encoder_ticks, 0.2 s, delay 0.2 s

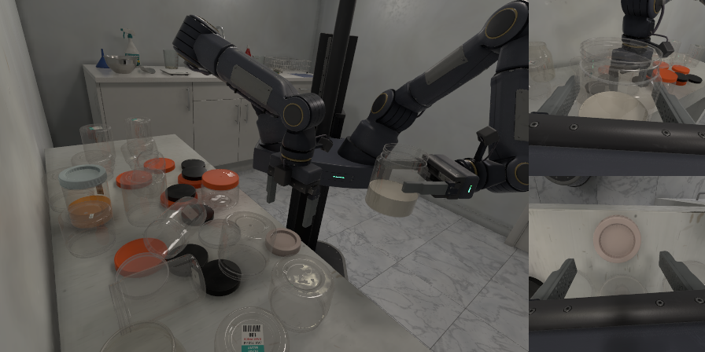R joints 18 56 53 99 115 -72 -79, 466 -84 105, 0 0 -100, 63 78 0, 105. L joints 11 39 -12 104 72 83 32, 475 120 230, 17 -98 -7, -99 -17 0, 91. Torso joints 487. Camera 1009 -85 449, -89 -10 -44, -16 98 9
2252,2685,2648,3171,3353,1229,1152,105,2177,2489,1912,3233,2872,2987,2417,91,487

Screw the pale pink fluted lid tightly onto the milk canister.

2252,2695,2639,3173,3341,1241,1159,105,2178,2489,1913,3234,2873,2988,2417,82,487
